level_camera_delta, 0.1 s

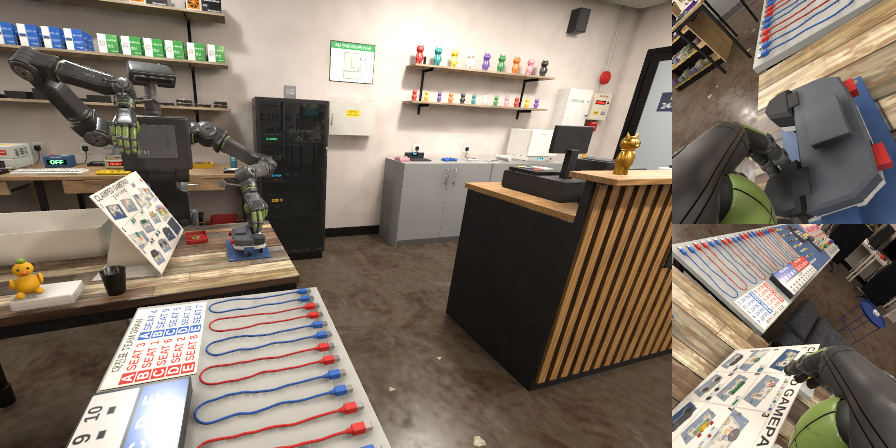R -707 137 1134, 0 100 0, 42 0 -91, 96, tips 15 -12 123, 21 106 124, 4 106 125, -13 107 122, -28 104 102. L -315 435 1200, 0 100 -1, -61 0 79, 38, tips 15 -20 124, 23 -73 125, 6 -73 125, -10 -42 56, -22 -41 51. Base. Camera 1244, 1 32 95, 100 -4 0

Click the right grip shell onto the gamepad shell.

R500500500500500500500 L501503500500500500485t502474493i499515497m500513496r500500500l500500500 B500500500
